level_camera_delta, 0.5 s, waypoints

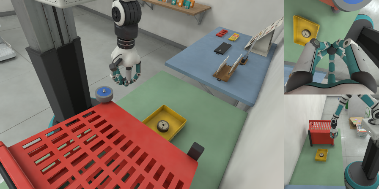R -32 394 508, 0 100 0, -29 0 96, 22, tips 0 -19 145, 18 -6 145, 11 15 146, -11 15 145, -18 -6 145. Base. Camera 658, 6 67 74, 100 -9 0

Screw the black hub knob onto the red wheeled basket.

R460423433500499500485t500513493i483506490m489483488r511485489l517507490 B500500500
